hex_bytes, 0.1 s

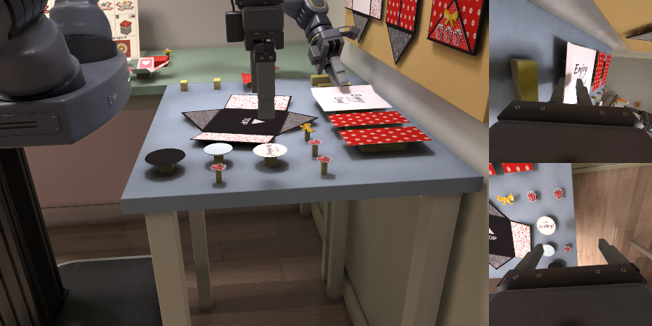R 18 171 579, 0 100 0, 6 0 -100, 110. L 216 270 982, 22 63 -74, 3 -77 -64, 22. Camera 313, -2 43 90, 100 4 0

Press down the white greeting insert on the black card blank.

800800800800800800000800800800800800800CD2
